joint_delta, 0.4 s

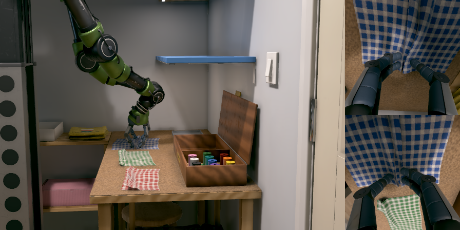R joints -43 26 36 26 -92 38, 368 114 18, 1 0 -100, 100 -2 1, 17, tips 0 -30 146, 12 4 147, -12 4 147. L joints 13 3 69 -9 -111 -14, 376 305 17, 0 0 -100, -100 2 0, 18, tips 0 25 145, 12 -11 147, -12 -10 146. Torso joints 792. Base. Camera 364 -1769 410, 8 99 -14, 100 -8 -1

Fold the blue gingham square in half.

R499501494500503499483t500529489i500479489m500480489 L500500494499502501499t500501500i500500500m500505500 B500500500
